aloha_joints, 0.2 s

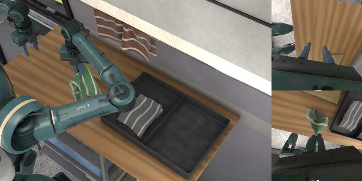R joints 97 38 -77 114 102 -103 48, 383 -125 226, -1 1 -100, 49 -87 -1, 8. L joints 122 43 -119 119 107 -74 -28, 388 169 159, 0 0 -100, 100 -10 0, 40. Torso joints 383. Base. Camera -254 -878 1290, 50 38 -78, 60 -80 0
[2.122, 0.754, -2.081, 2.075, 1.868, -1.292, -0.490, 0.37, 1.689, 0.671, -1.351, 1.991, 1.786, -1.794, 0.846, 0.08, 0.383, 0.000, 0.000, 0.000]

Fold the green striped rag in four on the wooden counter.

[2.128, 0.755, -2.077, 2.073, 1.875, -1.299, -0.492, 0.37, 1.770, 0.717, -1.396, 1.982, 1.836, -1.788, 0.657, 0.05, 0.379, 0.000, 0.000, 0.000]
